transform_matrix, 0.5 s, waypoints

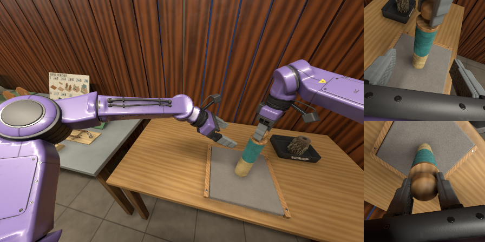R 509 -248 305, 0 0 -100, -69 72 0, 41. L 494 -122 301, 9 -84 -54, -99 -11 0, 94. Base. Camera 136 6 624, 79 11 -61, 13 -99 0
right matrix: -0.721 -0.693 0.001 0.509 -0.693 0.721 0.003 -0.248 -0.003 0.002 -1.000 0.305; gripper: 0.041
left matrix: 0.059 -0.994 0.094 0.494 -0.537 -0.111 -0.836 -0.122 0.841 -0.001 -0.541 0.301; gripper: 0.094
base: 0.000 0.000 0.000

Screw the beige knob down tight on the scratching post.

right matrix: -0.878 -0.480 0.002 0.509 -0.480 0.878 0.004 -0.248 -0.003 0.003 -1.000 0.305; gripper: 0.030
left matrix: 0.059 -0.994 0.094 0.494 -0.537 -0.111 -0.836 -0.122 0.841 -0.001 -0.541 0.302
